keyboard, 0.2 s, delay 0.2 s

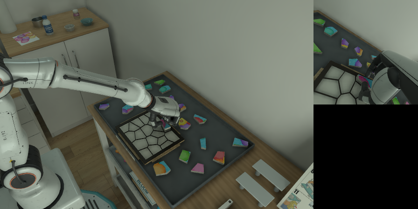R 11 773 708, 0 100 0, 90 0 44, 6, tips 25 48 155, 25 86 157, 9 64 89, -14 61 79, -31 60 72. Base. Camera 807, -2 68 74, 100 3 0

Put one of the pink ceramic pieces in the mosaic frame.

> f5 x6
